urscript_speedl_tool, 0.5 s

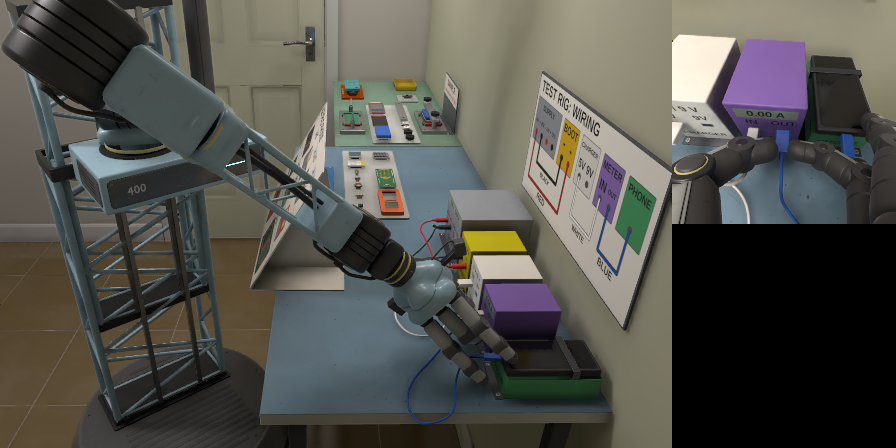R 246 627 767, 76 64 4, 4 1 -100, 9, tips 0 -18 159, 30 96 176, 0 14 161, -30 95 176. Base. Camera 683, 0 49 87, 100 -1 0

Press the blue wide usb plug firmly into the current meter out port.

speedl(in_tool([-0.004, 0.001, -0.007, 0.00, 0.00, 0.00]), a=5)
rq_move(255)
set_thumb([0.000, 0.000, 0.000])
set_index([0.000, 0.004, -0.002])
set_middle([0.000, 0.002, 0.001])
set_ring([0.000, 0.007, -0.002])
set_base([0.000, 0.000, 0.000])
